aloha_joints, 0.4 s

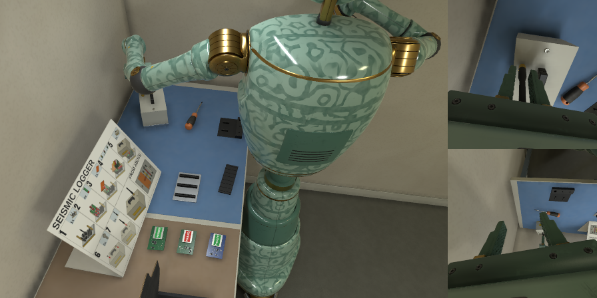R joints 64 50 -54 127 110 -96 7, 397 -125 392, 24 47 -85, -97 1 -26, 58. L joints 21 56 -15 67 89 -101 -154, 390 576 133, 0 0 -100, 11 -99 0, 22. Torso joints 517. Base. Camera -752 301 1040, 66 -6 -75, -4 -100 5
[0.359, 0.976, -0.262, 1.162, 1.555, -1.767, -2.685, 0.20, 1.125, 0.874, -0.941, 2.221, 1.920, -1.684, 0.115, 0.53, 0.517, 0.000, 0.000, 0.000]

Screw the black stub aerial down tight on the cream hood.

[0.358, 0.976, -0.263, 1.163, 1.556, -1.765, -2.605, 0.25, 1.125, 0.874, -0.941, 2.221, 1.919, -1.684, 0.115, 0.53, 0.517, 0.000, 0.000, 0.000]
